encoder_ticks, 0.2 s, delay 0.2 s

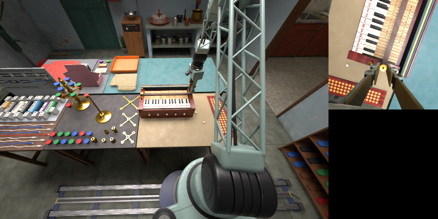R joints 21 53 105 -1 22 -105, 746 -272 206, 0 0 -100, 100 -8 0, 26. Torso joints 341. Base. Camera 50 189 1000, 56 -17 -81, -28 -96 0
2283,2652,3240,2042,2298,849,26,341,0,0,2048

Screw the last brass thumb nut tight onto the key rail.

2285,2658,3236,2042,2297,847,15,341,0,0,2048
